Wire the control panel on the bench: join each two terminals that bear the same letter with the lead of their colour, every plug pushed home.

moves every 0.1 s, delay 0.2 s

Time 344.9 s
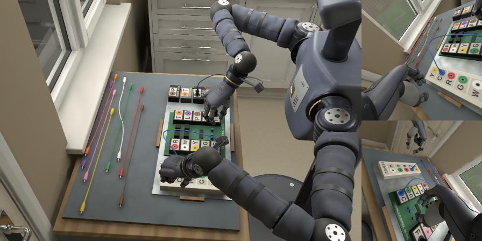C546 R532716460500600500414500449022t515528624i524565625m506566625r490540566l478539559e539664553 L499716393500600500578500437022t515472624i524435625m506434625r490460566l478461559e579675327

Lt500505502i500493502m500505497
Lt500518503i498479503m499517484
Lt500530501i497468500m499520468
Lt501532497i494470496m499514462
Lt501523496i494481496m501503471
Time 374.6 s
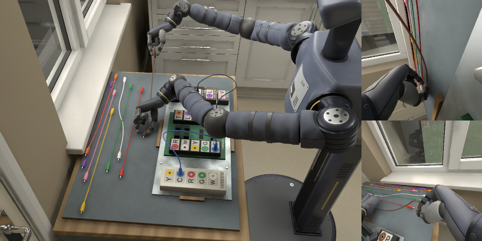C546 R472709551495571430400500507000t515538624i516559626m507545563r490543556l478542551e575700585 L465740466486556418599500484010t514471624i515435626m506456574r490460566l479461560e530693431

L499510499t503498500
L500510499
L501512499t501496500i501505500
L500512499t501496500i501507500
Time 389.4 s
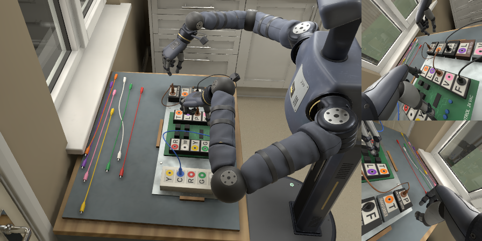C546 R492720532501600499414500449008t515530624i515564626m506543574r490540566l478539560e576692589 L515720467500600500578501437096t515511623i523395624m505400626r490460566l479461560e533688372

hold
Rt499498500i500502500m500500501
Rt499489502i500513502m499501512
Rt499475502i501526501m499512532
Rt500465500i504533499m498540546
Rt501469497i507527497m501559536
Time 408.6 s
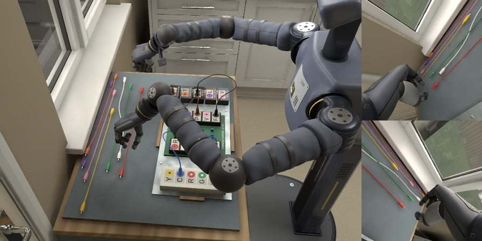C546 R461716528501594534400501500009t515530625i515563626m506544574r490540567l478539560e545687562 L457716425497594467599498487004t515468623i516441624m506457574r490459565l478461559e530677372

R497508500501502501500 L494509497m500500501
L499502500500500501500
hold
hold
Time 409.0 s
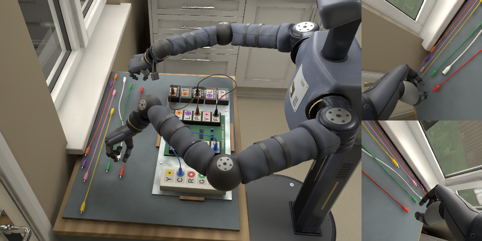C546 R457725527502593538400500506009t515530625i515563625m506544574r490540567l478539559e543690557 L451725421498593462600499494007t515469624i515438625m506456574r490459565l479461559e529681376

hold
R500503499505500499500 L500503500495500500500
R500506498510500499500 L500506501490500501500e496497510
R500509496514500499500 L500509503486500501500e493497518
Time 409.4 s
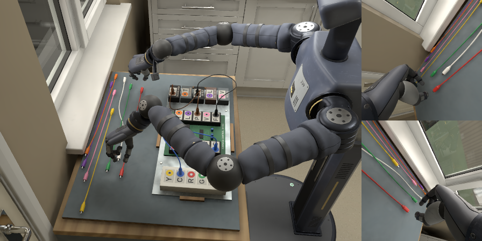C546 R458725527502593538400500506009t515530625i515563625m506544574r490540567l478539559e543690557 L451725421498593463600500493009t515470625i515437626m506456574r490459566l479461560e530681376

R500511496517500499500 L500511503483500501500
R500512497519500499500 L500513503481500501500
R500513497519501499500 L500513503481500502500
R500513496519501499500 L500513503481500502500
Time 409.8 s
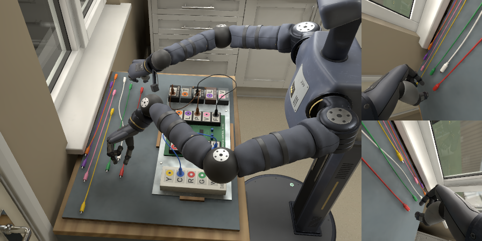C546 R458728526504583555400500506009t515530625i515563625m506544574r490540567l478539559e541690552 L451728421497584445600500494009t515470625i515437626m506456574r490459566l479461560e527681382

R501513496518500499500 L500513502481500501500
R501514497517500499500e494502480 L500514501483500501500
R501515498514500499500e496505482 L500515501486500501500
R500515499508500499500e498507487 L501515501491500501500
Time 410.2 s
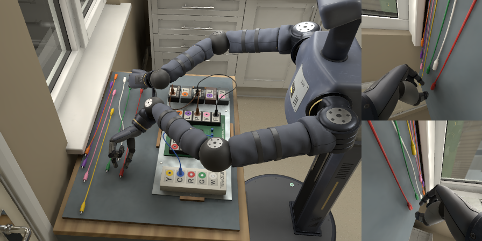C546 R458733525505565576400500507009t515530625i515563625m506544574r490540567l478539559e537692542 L450733421495565424600500494009t515470625i515437626m506456574r490459566l479461560e525684393

R500516499503500499500 L501515501
R500514500501500500500 L500514500499500500500
R501511500 L500512500
R501510500 L500510500i500499500
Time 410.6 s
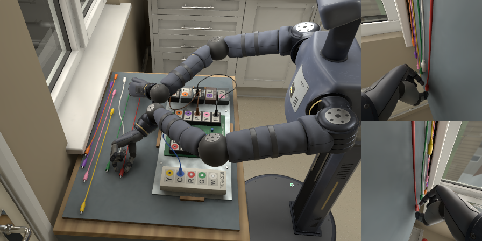C546 R458740525506553584400501507009t515530625i515563625m506544574r490540567l478539559e536695536 L450739421495553415600500494009t515470625i515437626m506456574r490459566l479461560e525688400

R500512500t501500499 L500512500
Rt501506500i500495500 Lt501494500i501506500
R499512501i501495500 L499512500i501506500
Ri501494500 Lt502494500i501507500
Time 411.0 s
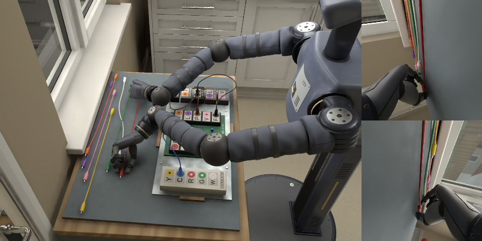C546 R458741525505552585400498507009t514531624i515565625m506544574r490540567l478539559e537696535 L451741421494552415600502494008t514469624i515436626m506456574r490459566l479461560e525690402

Rt501506499i501492499 Lt501494499i501509499
Rt501506499i501491499 Lt501494500i501510499
Rt501506500i501490499 Lt501494500i502512499
Rt501500500i501494499r500500499 Lt502498499i502510497
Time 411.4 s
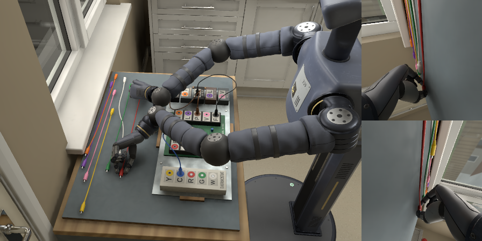C546 R458741525505552585400498507003t514536625i515563627m506544574r490540567l478539559e537697535 L451741421493552415600503494003t514464625i515438627m506456574r490459566l479461560e525690402

Rt502505498i502489496m500500499r500500498 Lt502493497i503514495m500500498r500500499l500500499
Rt502510496i503483494m500500497r500500497l501500497 Lt503487495i504519493m500500497r500500497l501500497
Rt502514495i503481493r500500497 Lt503485494i504520492m500500497
R500509501m500500497r500500497 L500510499t502485495i504522492m500500497r500500497l501499497
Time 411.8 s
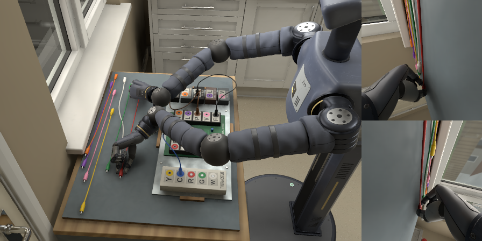C546 R458741525505552585400497507000t514538625i515562627m506544574r490540566l478539559e537697535 L450741421493552415600503494000t514463625i515440627m506456574r490459565l478461559e525690402

R500504501i503480493m500500497r500500497l501501498 L500504499m500500497r500500497e500496496
R500498502m500500497r500500497l501501498 L500498499m500500497l500500498e499492495
R501492501m500500497r500500497l500501498 L501493499m500500497r500500497l500500498
R501490501 L502491499
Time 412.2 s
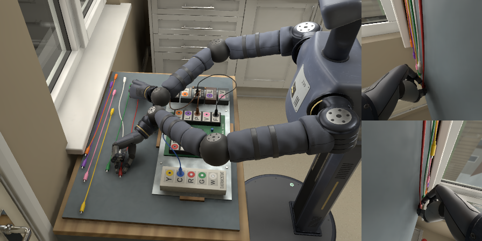C546 R458741525505552585400498507000t514540624i515562627m506544570r490540562l479539556e537696535 L450741421493552415600502494000t514461624i515440627m506456570r490459562l479460556e525689401

Rt502509497i502488496m500500497r500501497l500500498 L501493499t502489496i501515495m500500497r500499497l500499498
Rt501506498i501492498m500500497l500501498 Lt502493498i501511497m500500497l500499498
R500500500t501507498m500500497
Rr499502499 Lt502490497i502510497r499499500
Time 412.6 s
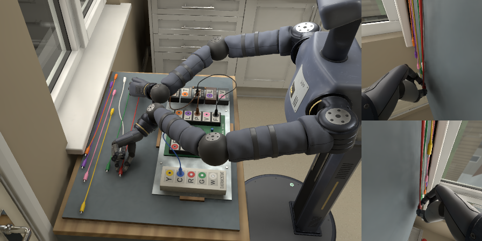C546 R458738525506553585400500507000t515538624i515560626m507544567r490540559l479540554e536695537 L451738421495553415600500494000t514463625i516441627m506456566r490459559l479460553e525687400

Rr499501500 Li501510497
hold
R500499500t501510497i502491497m500500501 L500499500t501488496i501511496m500500501l500500501
R500495499499500500500t501512496i502489497m500501500r500501500 L500495501501500500500t502486496i502513496m500499500r500499499l500499500
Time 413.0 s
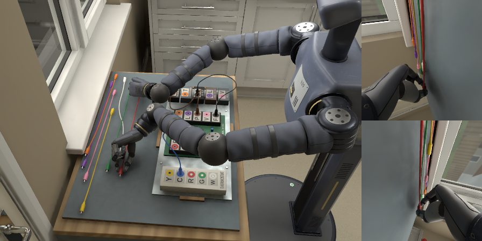C546 R458738525506553585400500507000t515537624i515560626m507544564r490542557l478541552e536695537 L450738421495553415600500494000t515464625i516442627m506456564r490458557l478459552e525687400

R500488498497500500500m500501499r500501499l500500499 L500488502503500500500m500499499l500499499
R501479495494500501500 L502478503507500500500
R502472492491500501500i501489496m500500499 L504471503510499500500r500500499
R503467488487500501500 L507467501513499500500
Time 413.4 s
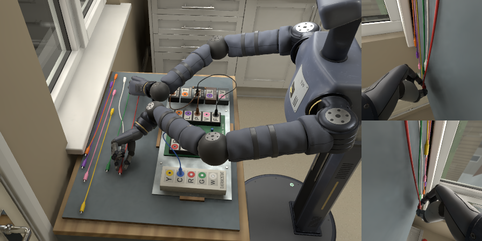C546 R458736525506555583400500507000t515538624i516560627m507545564r490542557l478541552e536693538 L450736421495555416600500494000t515463625i516441627m506455564r490457557l478458552e525685399

R505465486484500501500e500483511 L509465500515499500500e501481475
R506465485482500501500e500483511 L510465498517498500500t502486495i503515495m500500499e504482473
R507465484482500501500 L511466498518498500500t502484494i503517494e506485472
R508467483482500501500 L512467497519498500500t502487496i502514496r500499499
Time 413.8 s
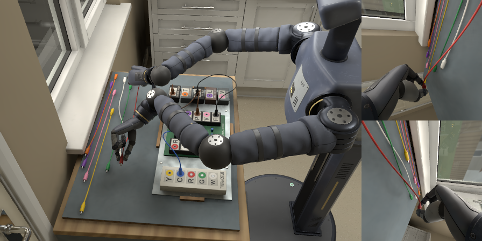C546 R459723520505569572400500507000t515538624i515560626m507545564r490543557l478541551e536688542 L453723423495569428600501495000t515463625i516441627m506455564r490457556l478458551e525678390

R508469482481500501500 L514469496519498500500
R510474480481501501500 L517474493518498500500
R512479476482501501500 L520479491518499500500t502486495i502515495
R514483473482500501500 L523483488519499500500t501487495i501514495
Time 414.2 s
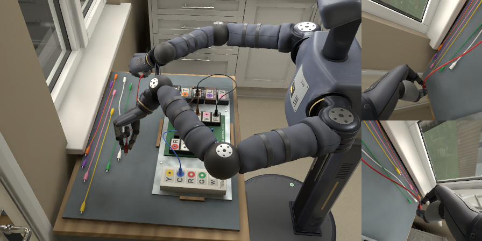C546 R462709511503587550400500506000t515538624i515560626m507545563r490543557l478541551e536683546 L458709422497587450600503498000t515462625i516441627m506455563r490457556l478458551e528673378

R516486471481500501500 L525486486519498500500t502486495i502515495
R516487471481500501500 L526488486519498499500t502484494i503517494
R516488471482500501500 L526488486518499499500t502482493i503519493e525503464
R517490470482500501500e501509498 L526490486518499500500t502480492i503521492
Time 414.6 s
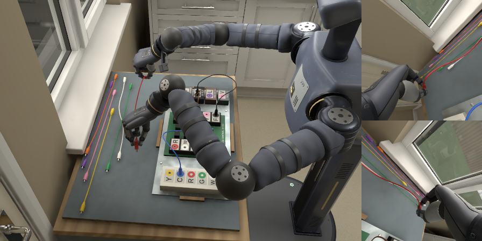C546 R468701499502597524400500507000t515538624i515560626m507545563r490543557l478541551e537684546 L468701418496597476600504501000t515463625i515441627m506455563r490457556l478458551e535674363

R518493467481500501500e501511497 L528493486519498500500t503478491i504523491
R518498464481500501500 L530499487519498499500t503476490i505525490
R519505461481500501500 L531505487518499500500
R520510458482500501500 L532509487518499500500t503477490
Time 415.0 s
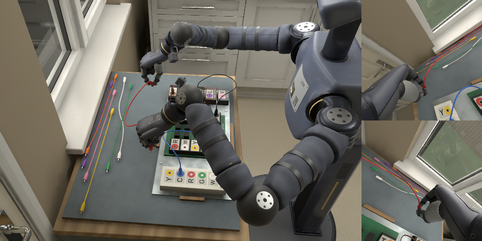C546 R476697484500600496400500507000t515538624i515560626m507545563r490543557l478541551e537688545 L480697414497600504600503504000t515462624i515441627m506455563r490457556l478458551e547676347

R521512457482501501500 L534512487519499499500t502479491i504523491
R521513458482501501500 L534513487518499500500t502485495i503516495
R520514461483500501500 L532514489517499500500t502483494i503519493
R517518467487500501500 L526518495513499500500t503485495i500517494
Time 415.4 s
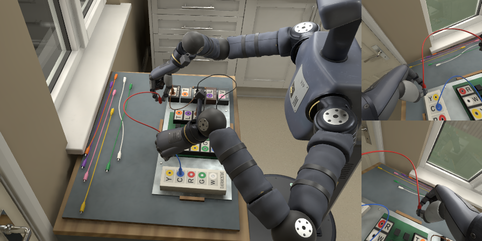C546 R484700465498595469400500507000t515538624i515560626m507545563r490543557l478541551e539699540 L494700409496595531600502507000t515462624i516441627m506455563r490457556l478458551e567679333

R514522475491500501500 L519522500509499500500t503488496i500514495
R510526483 L512526504t504488496
R507528488e509515499 L508528507502500499500
R506528490e509513500 L507527509i501514496
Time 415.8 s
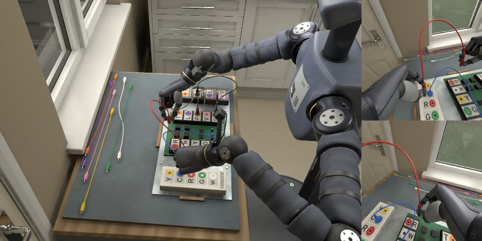C546 R492707450497587450400500508000t515538624i515560626m507545563r490543557l478541551e543711535 L506708407495587549600501509000t514462624i518441627m506455563r490457556l478458551e587676325

R506526491e509513500 L506525508
R505519493 L505519506
R503512496t501509497i502487496m500500499r500501499l500501500 L503513504
R502506498 L502507503
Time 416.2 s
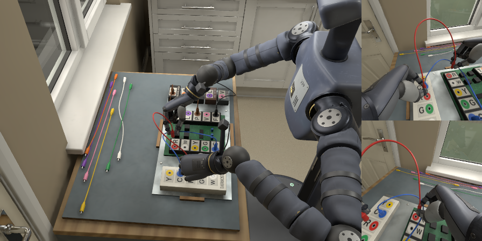C546 R495719445497586450400500507000t515538624i515560626m507545563r490543557l478541551e547718534 L509720410496586551600500509000t516462624i515441627m506455563r490457556l478458551e587677325

hold
L500499500499500500500
Lt500487496
hold
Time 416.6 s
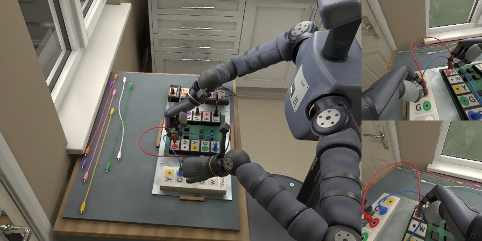C546 R496723444497586450400500507000t515537624i516559626m507545563r490543556l478542551e548719533 L510723412496586551600500508000t516462625i515441627m506455563r490457556l478458551e587679325

hold
L500500500
hold
hold
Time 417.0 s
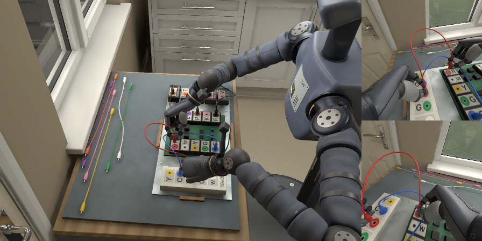C546 R496723444497586450400500507000t515537624i516559626m507545563r490543556l478542551e548719533 L510723411496586550600500508000t516462625i515441627m506455563r490457556l478458551e587679325

Re496493507
Re490479516
Re486469521
Rt501512496i502487495e486465520
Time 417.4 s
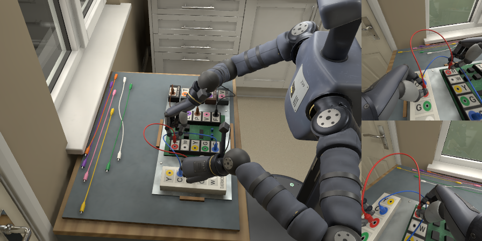C546 R496723444497586450400500507000t515537624i516559626m507545563r490543556l478542551e547718534 L510723411496586550600500508000t516462625i515441627m506455563r490457556l478458551e587679325

Rt501510497i502488496e487463518
Re488461515
Re489460512
Re491461509 Lt499487495
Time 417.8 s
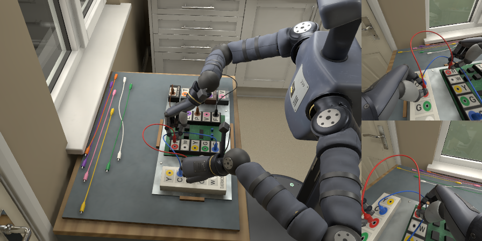C546 R496723444496586450400500508000t515537624i516559626m507545563r490543556l478542551e541703542 L510723412496586550600500508000t516462625i515441627m506455563r490457556l478458551e587679325

Re493461507
Re494462504
Re496475501
hold
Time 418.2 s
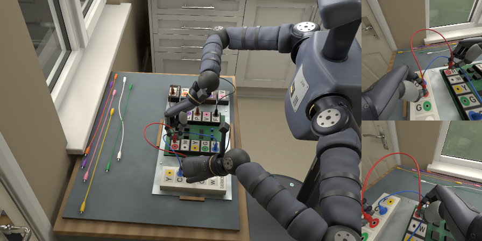C546 R496723444496586450400500508000t514537625i516559626m507545563r490543556l478542551e537686546 L510723411496586550600500508000t515462624i515441627m506455563r490457556l478458551e587678325

hold
hold
hold
R500500500
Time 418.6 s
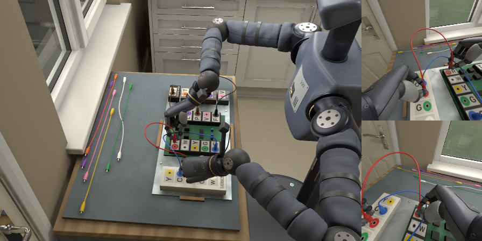C546 R495723444497586450400500508000t514537625i516559626m507545563r490543556l478542551e536680546 L510723411496586550600500508000t514462624i515440627m506455563r490457556l478458551e587679325

R500501500 L500501500500500501500
R501503500499500501500 L501503500500500504500
R501506500499500502500 L502505500500500506500
R501508500500500503500 L503506500499500506500
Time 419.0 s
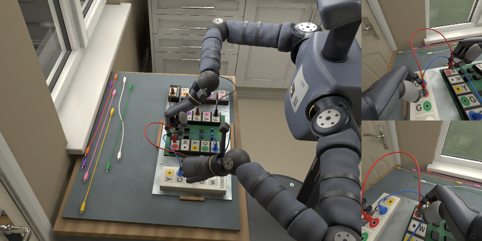C546 R495723444497586450400500507000t514537625i516559626m507545563r490543556l478542551e536680546 L510723411495586550600500508000t514462624i515440627m506455563r490457556l478458551e587679325

R501508500 L502506501499500505500t502488496
R501507499500500501500 L501507500500500503500
R500506500 L501506500
R500505500 L501505500
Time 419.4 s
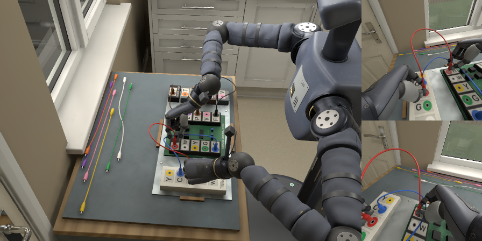C546 R496726444494586449400497507000t514537625i516559626m507545563r490543556l478542551e537683546 L510726411488586550599509508000t514462624i515441627m506455563r490457556l478458551e589679325

R500503500 L500503500
R500503500t501511496 Lt502487495
Rt501513495i502486495 L499502500t502485494i503517494
Rt502516494i503484494 Lt502483493i503519493
